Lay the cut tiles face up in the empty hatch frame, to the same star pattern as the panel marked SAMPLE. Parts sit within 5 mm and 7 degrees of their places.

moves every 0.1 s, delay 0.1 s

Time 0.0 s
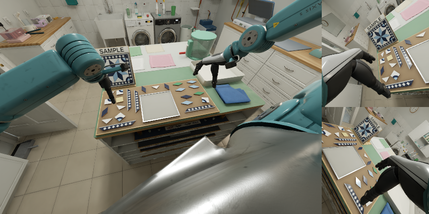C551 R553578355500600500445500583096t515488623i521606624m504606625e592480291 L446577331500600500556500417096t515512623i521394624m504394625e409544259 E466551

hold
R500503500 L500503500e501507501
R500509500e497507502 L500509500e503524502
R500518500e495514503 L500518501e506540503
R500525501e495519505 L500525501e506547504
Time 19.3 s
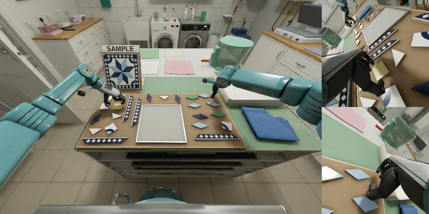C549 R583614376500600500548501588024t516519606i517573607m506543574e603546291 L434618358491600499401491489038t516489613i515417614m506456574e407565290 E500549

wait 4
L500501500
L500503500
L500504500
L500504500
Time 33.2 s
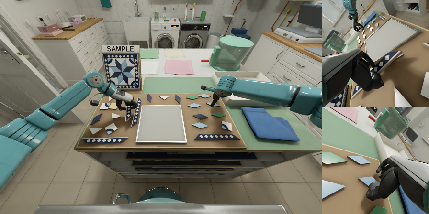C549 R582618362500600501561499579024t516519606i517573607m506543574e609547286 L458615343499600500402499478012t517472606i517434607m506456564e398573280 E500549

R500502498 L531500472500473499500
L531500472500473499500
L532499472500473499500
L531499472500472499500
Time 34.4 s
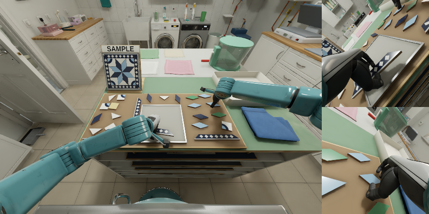C549 R582619361501600500562500578024t516519606i517573607m506543574e609548286 L495615309501600500482500402012t518472606i517434607m506455563e424596274 E500549

L511506489500489501500
L506504494
L503502498499498500500
L501501499
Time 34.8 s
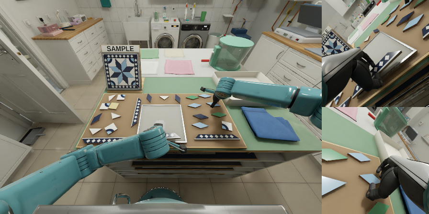C549 R582619361500600500562500578024t516519606i517573607m506543574e609548286 L501617304500600500499500400012t518472606i517434607m506455563e434599273 E500549

hold
hold
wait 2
R500501500 L500500501500500502500
R499502500500500501500 L499502502499502505500
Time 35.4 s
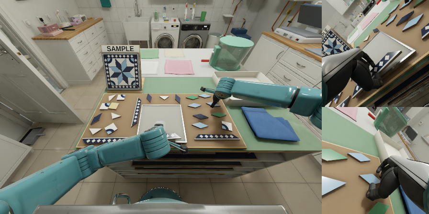C549 R582619361501600500562500578024t516519606i517573607m506543574e609548286 L501617304500600500499500400012t518472606i517434607m506455563e434599273 E500549

R498504501 L499503503499503507500
R498504501 L499504503499503505500
R499505500 L500505501
R500505499 L500505500
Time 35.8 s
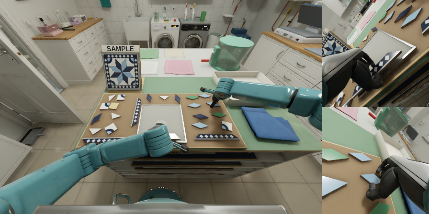C549 R582620361500600500562500578024t516519606i517573607m506543574e609548286 L501618305493600498496498400012t518472606i517434607m506455563e436598275 E500549

R500505499 L500505500
R500505500 L500505499
R500504500 L500505498
R500502500
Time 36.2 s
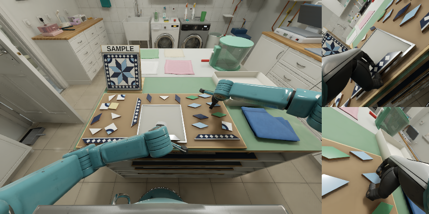C549 R581623361500600500562500578024t516519606i517573607m506543574e608549286 L501621305493600498496498400012t518472606i517434607m506455563e435598274 E500549

hold
L500500500
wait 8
R501500501
hold
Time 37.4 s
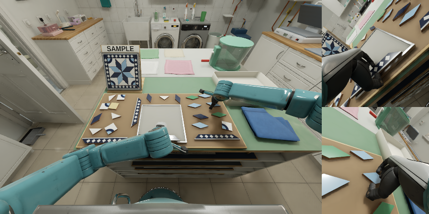C549 R582623361500600500562500578024t516519606i517573607m506543574e608550286 L501621305493600498496498400012t517472606i517434607m506455563e435598274 E500549

R500500500
hold
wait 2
Rt500504500i500496501
Rt501510500i501490501
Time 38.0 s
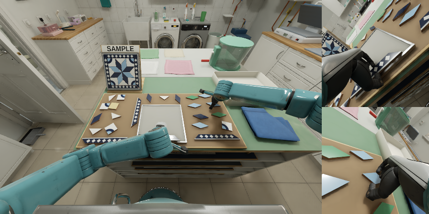C549 R582623361500600500562500578024t516520606i517573607m506543574e608550286 L501621305493600498496498400012t517472606i517434607m506455563e435598274 E500549

Rt501511500i501489500
Rt501507500i500499499
Rt500501498i500497497m500500499
Rt500502498i501496497m500500497
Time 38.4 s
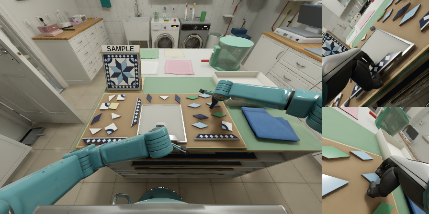C549 R582623361500600500562500578016t517525608i517570609m506543574e608550286 L501621305493600498496498400012t517472606i517434607m506455563e435598274 E500549

Rt500502498i501493498 L500497500
R500499500t500505498i501493498m500500497 L500490500
R500496500t501506498i501493498m501500497 L504484500501501499500t500489495i502510496e500485518
R500490500t501507497i502492497m501500497 L506486500e495464538
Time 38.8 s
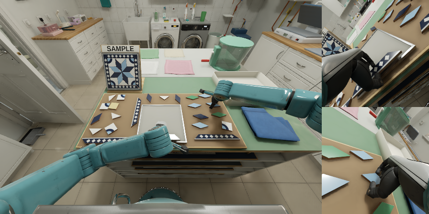C549 R582623361500600500562500578017t517524607i517568608m506544571e608550286 L501618305493600498496498400012t517472606i517434608m506455563e435598274 E500549

R499486499500499500500t501508497i502491497m500500497 L504493500501499501500e495458541
R497485496500496500500t500509497m500500497 L506498501501497501500e504474524
R494485491500491500500i501490496m500500497 L510500500501497500500
R491487485500485500500 L510501499
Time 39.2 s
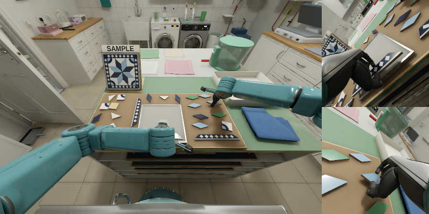C549 R581617360500600500559500581017t517524607i518568608m506544567e610547285 L504616305493600500497500400012t517471606i518434608m506455563e435585287 E500549

R488491480499480500500t500510496i501489495m500501498 L507503499
R485496475499476500500 L504503500
R484499473500473500500t501512496i502488495m500501498
R484500472500472500500e517495480 L501500500
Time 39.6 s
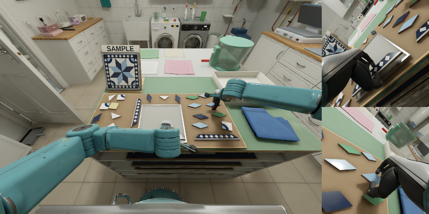C549 R576614351500600500532500595017t517524607i517568608m506545565e617545279 L506617305493600501498501400012t517471606i518434608m506455563e438586287 E500549

R484500472499472500500e515495481 L500500500501499500500
R483500472499472500500e514494482 L500500500
R483501471500473500500 L500500500500500500500
R483500472500473501500
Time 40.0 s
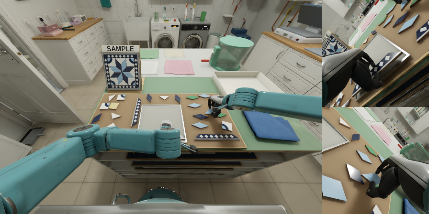C549 R569614339501600500492500600017t517524607i517568608m507545564e623543271 L506617305493600501499501400012t517471606i518434608m506455563e438586287 E500549

R484500472499472501500 L500499500
R484500472499472500500
R484500473500473500500
R485500476500476500500
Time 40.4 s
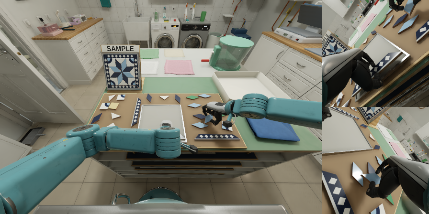C549 R562614328501600500454500589017t517524607i517568608m507545564e627542265 L506617305493600501499501400012t517471606i518434608m506455563e438586287 E500549

R488500479499480500500
R491500484499484500500
R494500490499489501500
R496500495500494501500
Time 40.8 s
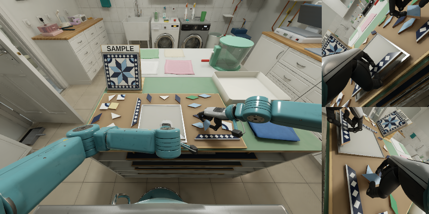C549 R557614320501600500432500573017t517524607i517568608m507545564e629541262 L506617305493600501499501400012t517471606i518434608m506455563e438586287 E500549

R499500498500498500500
hold
R500500499
hold
hold
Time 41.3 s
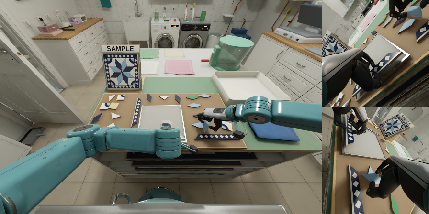C549 R557614319500600500430500571017t517524607i517568608m507545564e629541262 L506617305493600501499501400012t517471606i518434608m506455563e438586287 E500549

Rt500512495m500500499
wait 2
L501500500500499501500e502494504
L501502500501497503500e506485511
L501504501501497504500e507483513
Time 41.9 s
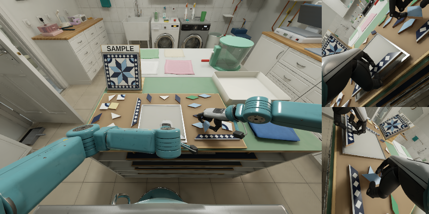C549 R557614319500600500430500571017t517524607i517568608m507545563e629541262 L506617305493600501499501400012t517471606i518434608m506455563e439585287 E500549

L500504501e504490507
L500504500e501498501
L499504499e499501499
L499504500
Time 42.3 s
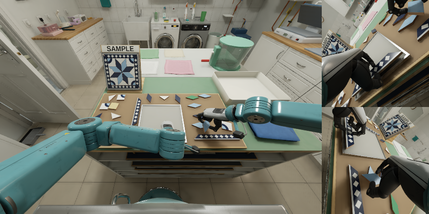C549 R557614319500600500430500571017t517524607i517568608m507545563e629541262 L507619305489599502502502400012t517471606i518434608m506455563e440581290 E500549

L500503501
L501504500
L500504498
L500503498
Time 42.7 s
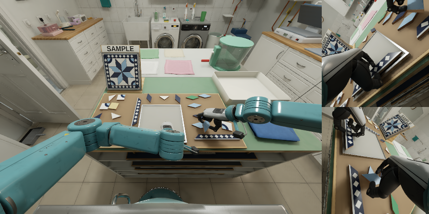C549 R557614319500600500430500571017t517524607i517568608m507545563e629541262 L506620305489599502502502400012t517471606i518434608m506455563e440581290 E500549

L500502499
hold
hold
hold
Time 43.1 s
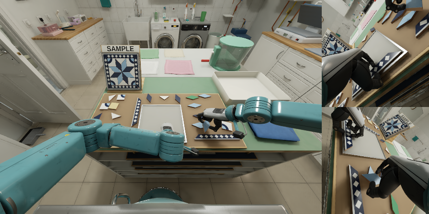C549 R557614319500600500430500571017t517524607i517568608m507545563e629541262 L506621304489599502502502400012t517471606i518434608m506455563e440582290 E500549

hold
Lt501494497i501506498
Lt500499500i500501500
Lt500501500i500499500
Lt500502500i500498500
Lt500503501i500497500
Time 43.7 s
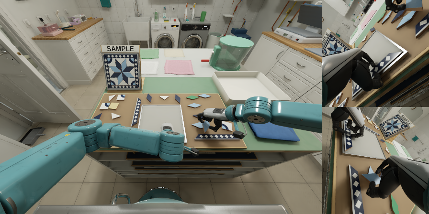C549 R557614319500600500430500571017t517524607i517568608m507545563e629541262 L506621304489599502502502400013t517472606i518433608m506455563e440582290 E500549

Lt499504500i499497500
Lm500501505
Lt500502500m500501506
Lm500500507
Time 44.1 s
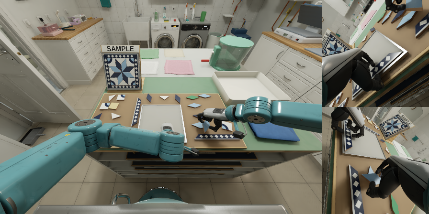C549 R557614319500600500430500571017t517524607i517568608m507545563e629541262 L506621304489599502502502400018t516476606i517430608m506456565e440582290 E500549

Lm500500506
L500497500m500500505
L500490500m500500504
L499485502501498500500m500500502e502485510
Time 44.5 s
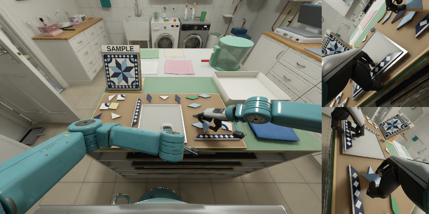C549 R557614319500600500430500571017t517524607i517568608m507545563e629541262 L506620304489599502502502400018t517476606i517430608m506456573e440582290 E500549

L495483505501495500500e501472517
L489486511501489499500e497467519
L481492518501482499500e493469516
R497500500 L473497525501475498500e490472512
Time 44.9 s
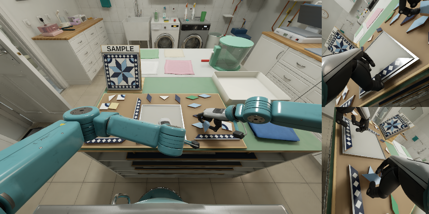C549 R556614319500600500430500571017t517524607i517568608m507545563e629541262 L503614308490599502513503401018t517476606i517430608m506456574e440573295 E500549

R490500500 L468499531501470498500e489475510
R479500500e491499517 L465500533502467499500e489478508
R464500501 L464500534502466499500e491481506
R450499501499499501500 L465499534503466499500e492484504
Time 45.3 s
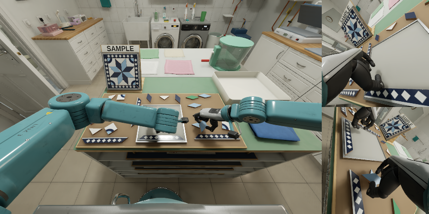C549 R551614319501600500430500571017t517524607i517568608m507545563e627541265 L490614320492600500554505416018t517476606i517430608m506456574e436562300 E500549

R439500500 L465500534503466499500e494487503
R434499500 L464500534503467500500e496490502
R432500499500500501500 L464500534503467501500e500489502
R435501500 L466501532503468501500e504485503
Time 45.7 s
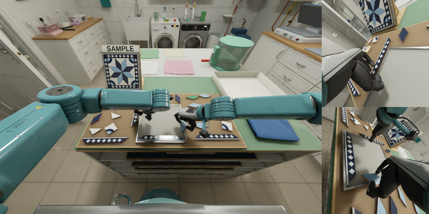C549 R525614319500600499429501571017t517524607i517568608m507545563e613544283 L475614334493600500587507451018t517476606i517430608m506456574e433556301 E500549

R440503500500500501500 L470504530503470501500e508487503
R450505499 L475506526502475500500e510495502
R462506499500500501500 L480507519502481501500e509502500
R475505500 L487506512502488501500
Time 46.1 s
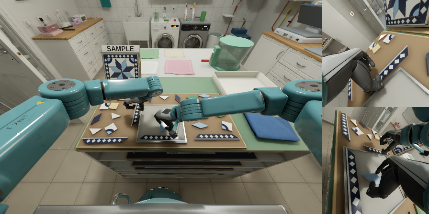C549 R502616318499600498429501571017t517524607i517568608m507545563e593549296 L463616346492600500599508490018t517476606i517430608m506456574e436552302 E500549

R487503500t499512494i502489496 L493504506501494501500
R495502500 L497502503500497500500
hold
hold
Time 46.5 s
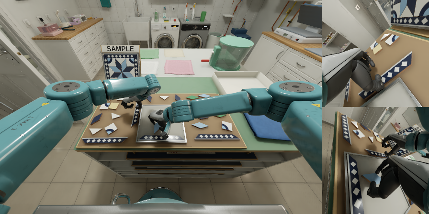C549 R497617319499600498429500571017t516525606i517569609m507545563e586551298 L460618349491600500600509499018t517476606i517430608m506456574e438554302 E500549

hold
hold
hold
R500500500500501501500 Lt500505500i500495499
R500501500501503501500 Lt499509503i499490502
